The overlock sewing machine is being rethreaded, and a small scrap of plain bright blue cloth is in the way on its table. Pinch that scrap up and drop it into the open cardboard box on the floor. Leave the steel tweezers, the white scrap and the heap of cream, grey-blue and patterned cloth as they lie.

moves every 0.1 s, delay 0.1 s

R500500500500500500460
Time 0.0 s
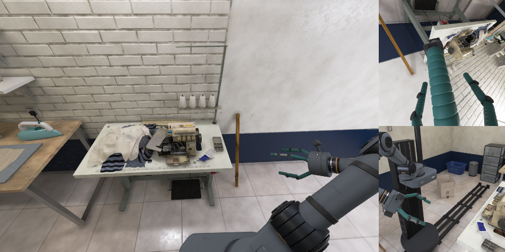C540 R614652361443558558435512425128e621567300

R495502502500499499460
R487504505501498496460
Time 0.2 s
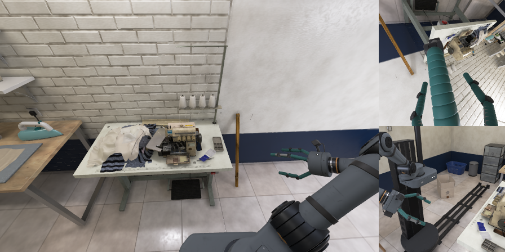C540 R614652361443558558435512425126e621567300

R478508509502497493460
R469511511503495491460
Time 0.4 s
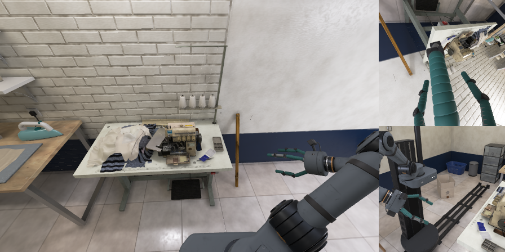C540 R610654363444559558437515424112e619566301

R462513514503494489460
R458515516503493487460
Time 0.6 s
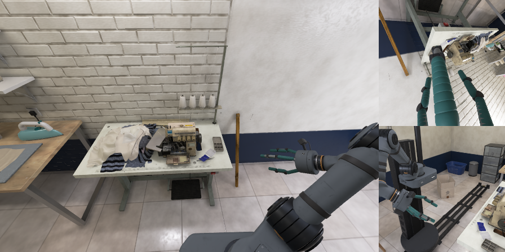C540 R603656366446562557442522422094e615564304

R455515517504493486460
R454515517504493486463
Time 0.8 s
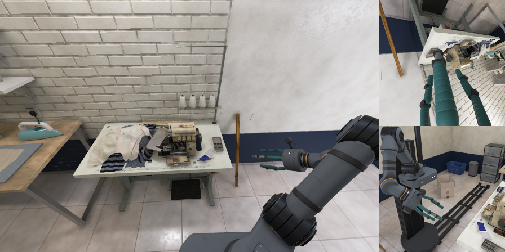C540 R596659368449565556447528420080e608562309

R455516517503493486500
R455516517503493486500
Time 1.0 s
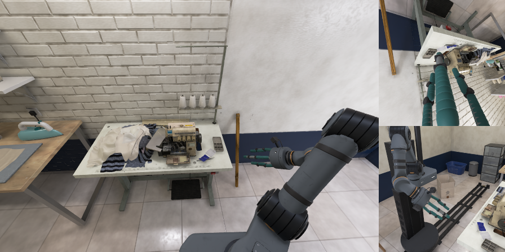C540 R584663373454569556457538418058e601560313

R455516517504493486500
R455516517504493486500
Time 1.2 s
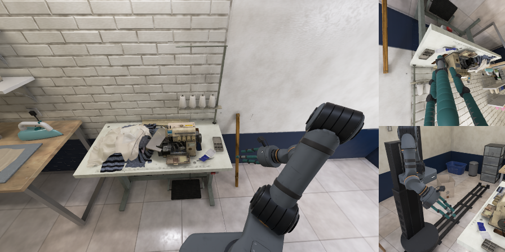C540 R574667377458572556465544417043e592559319

R455516517504493486500
R455516517504493486500
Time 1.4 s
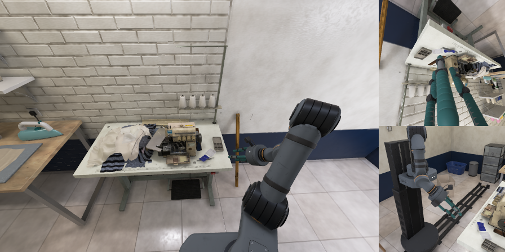C540 R564670381463574556475550417043e584559325

R456517518503493486500
R457518518503493486500
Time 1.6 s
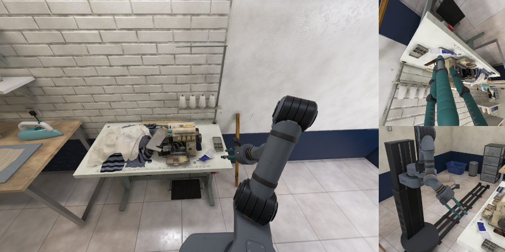C540 R554674385467576556485554417043e574560331

R458519520504493486500e446513521
R459520522505493486500e443517516
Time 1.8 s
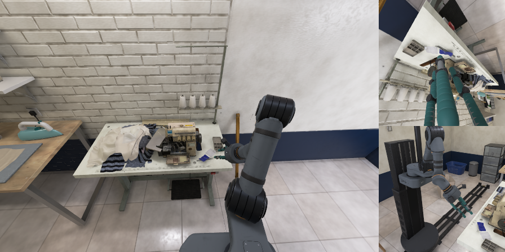C540 R544678388472578556495557418043e564562337

R466523522504494486500
R476526523504495487500
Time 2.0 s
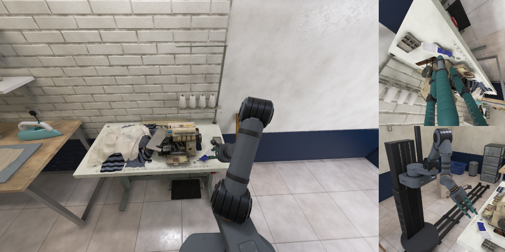C540 R536683393477578557506560420043e553566341

R488524521503496490500
R495519517503497492500
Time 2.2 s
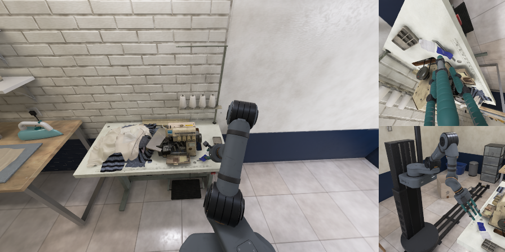C540 R531689398481579558514561422043e544571345

R498511511502498495500
R500504505
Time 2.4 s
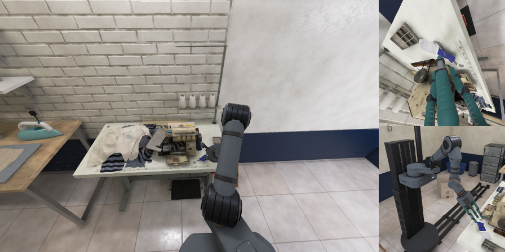C540 R530693401484579559519561423043e540575348

hold
hold
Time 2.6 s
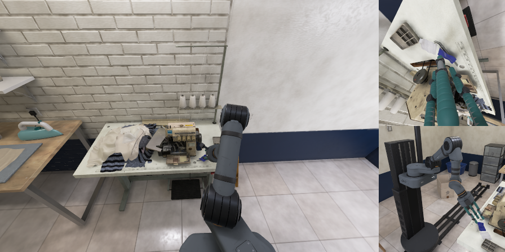C540 R530693402484579559520561424043e540577349

hold
hold
R499502503
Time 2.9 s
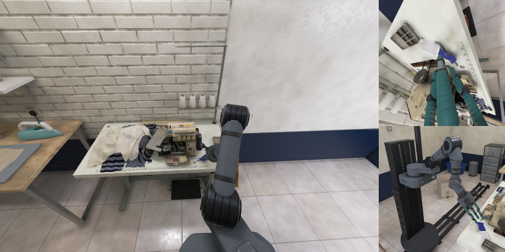C540 R530693402484579559520561424043e540577349

R496510512
R493517520
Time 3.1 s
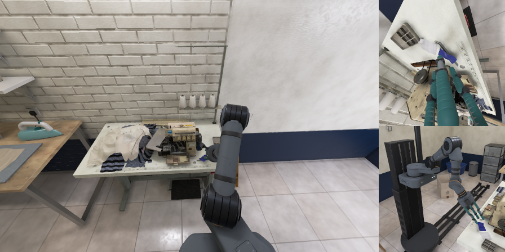C540 R530693402484579560520562424043e539577349

R492521521500501500500
R494520517
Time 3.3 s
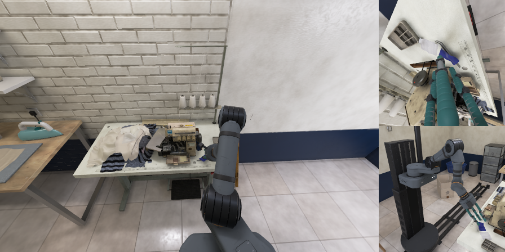C540 R528697406484579559520561424043e538581352

R496516510
R499511505
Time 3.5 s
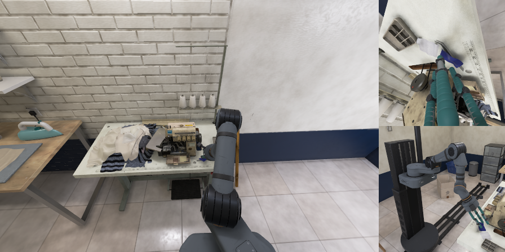C540 R527702410485579559519561423043e537586355

R500507502
R500505500
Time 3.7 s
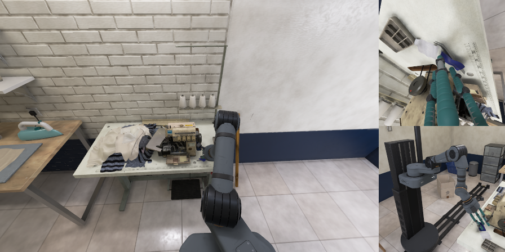C540 R527704412485579560519561423043e536588356

R500503500
R500503500
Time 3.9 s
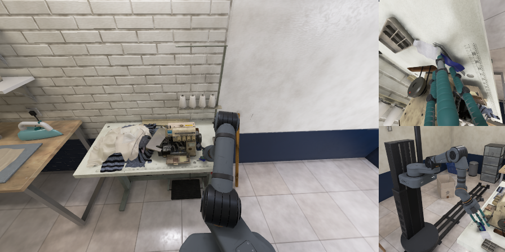C540 R526705412485579560519562424043e536590357

R501503500
R500504500
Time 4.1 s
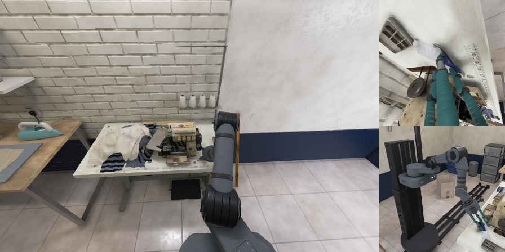C540 R526706412485579560519562424043e536590357

R500504500
R499504500500500500495
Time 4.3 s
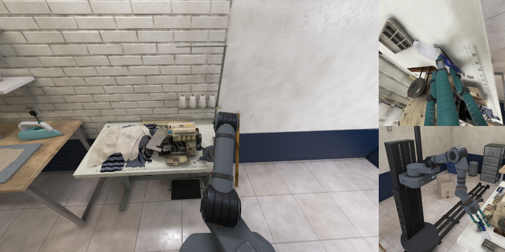C540 R527706412485578560519562424043e536590358

R498504501
R497504502499500500490
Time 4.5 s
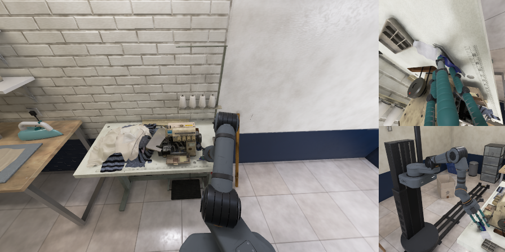C540 R527706412485578560519562424042e536591358

R496503503
R496503504500500500492
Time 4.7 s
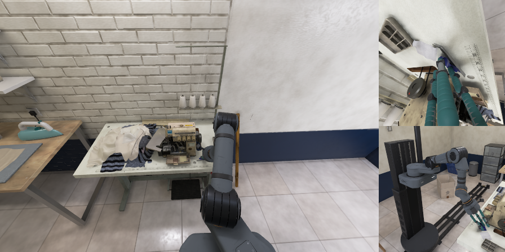C540 R526706413485579560519562424034e536591358

R496503503
R496503503500500500493
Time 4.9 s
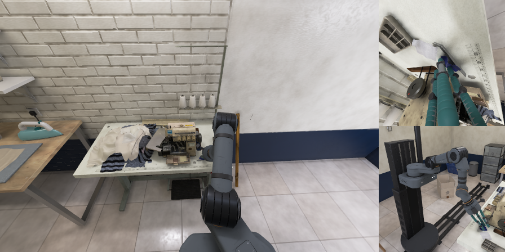C540 R525706413485578560519562424028e535591358

R496504502
R497504501499500500494
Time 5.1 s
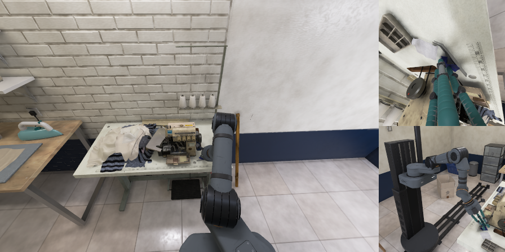C540 R525707414485578560519562424022e534591358

hold
R499504499500500500494
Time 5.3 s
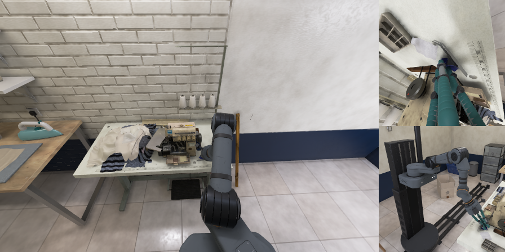C540 R524707414485579560519562424017e534592358

hold
R499504498499499500495
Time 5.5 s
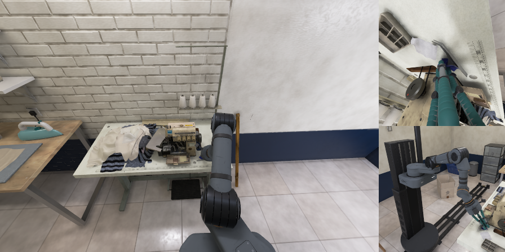C540 R524707414486578560519562424012e534592358

hold
R499504499500500500493
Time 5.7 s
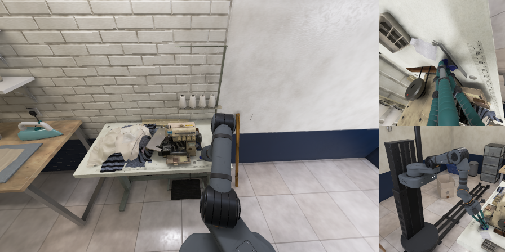C540 R524708414485578560519562424007e534592358

R499504499
R499504498
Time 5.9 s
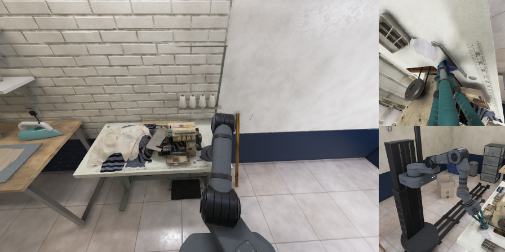C540 R524708414486578561519562424004e534593358

hold
hold
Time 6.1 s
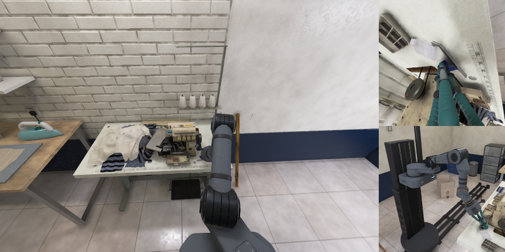C540 R525708414486578561519563424004e534593358

hold
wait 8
R499496496
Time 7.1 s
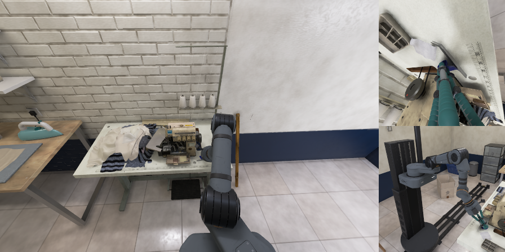C540 R524708414486578561519563424004e534593358

R499486492
R500472490
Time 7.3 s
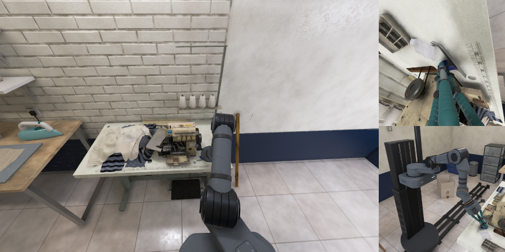C540 R524707413486578560519562424004e534592358

R498464487499499500500
R488462483499493500500
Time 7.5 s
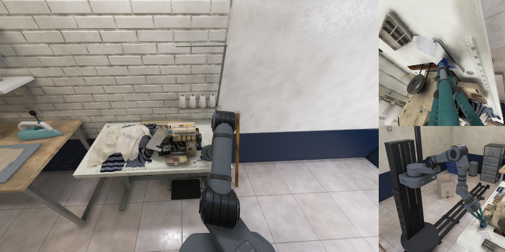C540 R524701411486578561519562424004e534586355

R476464479500488501500
R465473477500485501500
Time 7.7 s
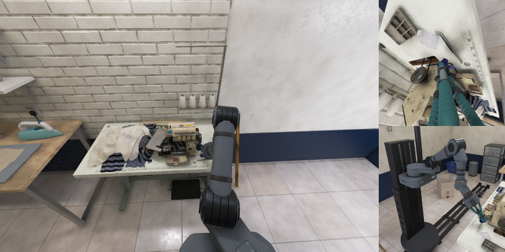C540 R522693407483579559522562424004e533578350

R456482477500484501500
R451488478500484501500
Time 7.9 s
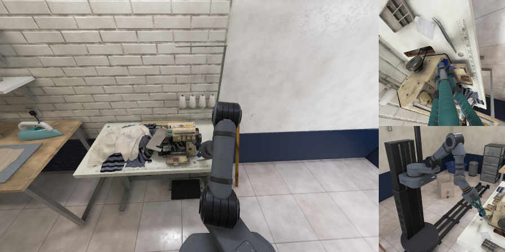C540 R515686402477579557530562427004e530572346

R450491477499485500500
R451491477499485500500
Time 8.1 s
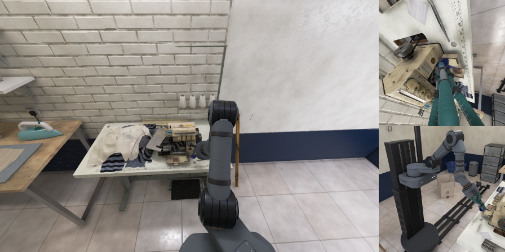C540 R505684397470578554538562431004e526569343

R452491478500485501500
R452492478500485501500
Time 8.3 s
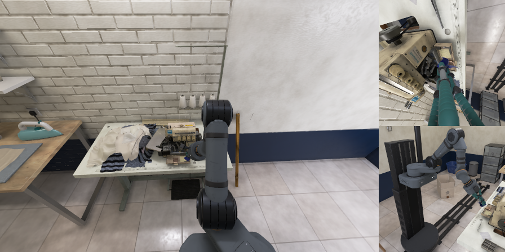C540 R497682393466579551544561434004e520567340

R452492478500485501500
R452491477500485501500
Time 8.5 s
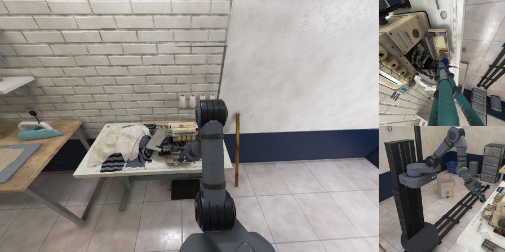C540 R483680387459579546552562441004e515565338

R453491478500485501500
R459492481500487500500
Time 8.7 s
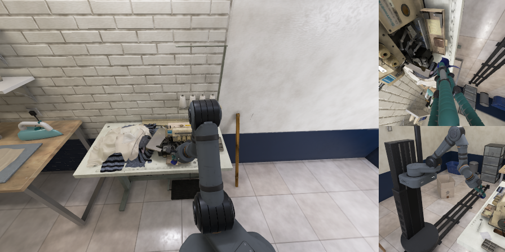C540 R473678382454578542558562447004e510564335

R468494485500489500500
R482497491
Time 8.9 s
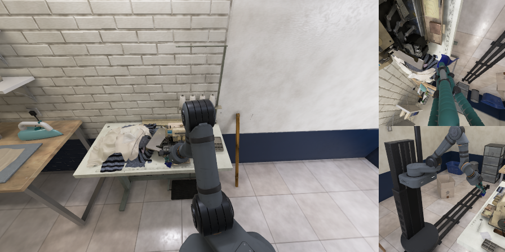C540 R463676378450579537563562453004e505563332

R494499498500498501500
hold
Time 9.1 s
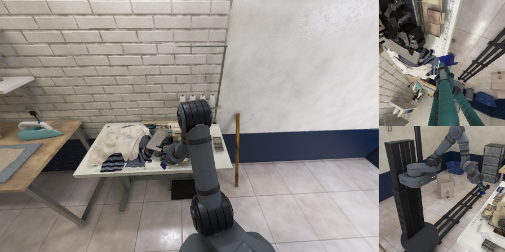C540 R459675375449579534566562457004e503562331

hold
hold
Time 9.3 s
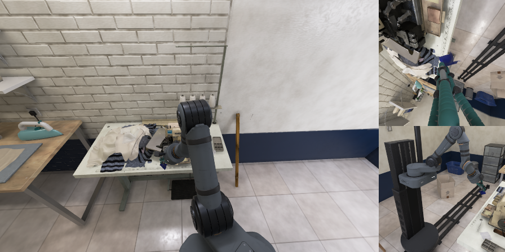C540 R459675375448578534565562457004e503562331

hold
hold
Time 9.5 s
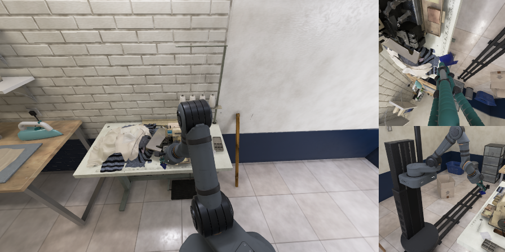C540 R459675376448578534565562457004e503562331

hold
hold
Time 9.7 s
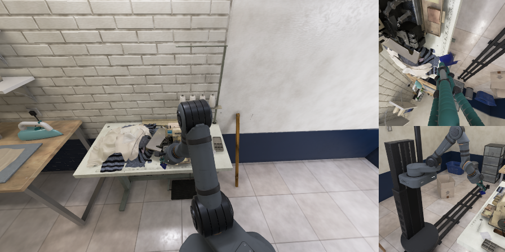C540 R459675376448578534565562457004e503562331

hold
hold
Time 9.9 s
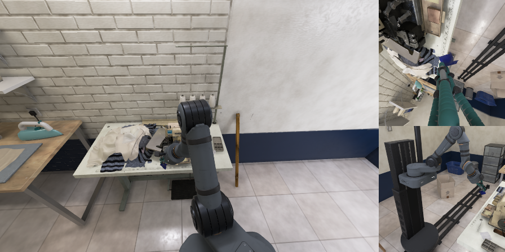C540 R459675376448578534565562457004e503562331

hold
hold
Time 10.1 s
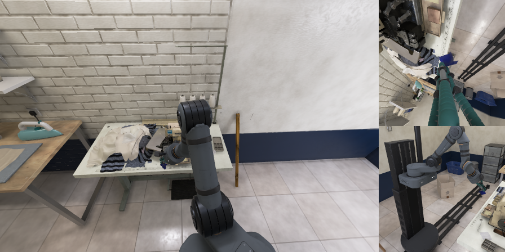C540 R459675376448578534565562457004e503562331

hold
hold
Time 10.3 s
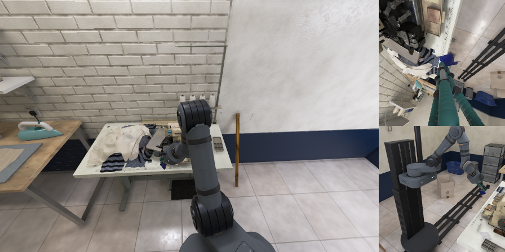C540 R459675376448578534565562457004e503562331

hold
hold
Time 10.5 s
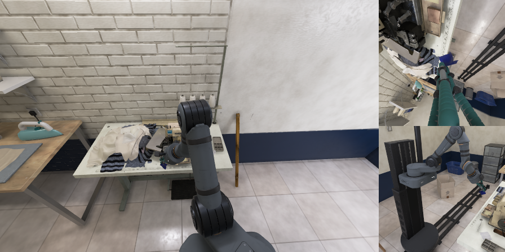C540 R459675376448578534565562457004e503562331

hold
hold
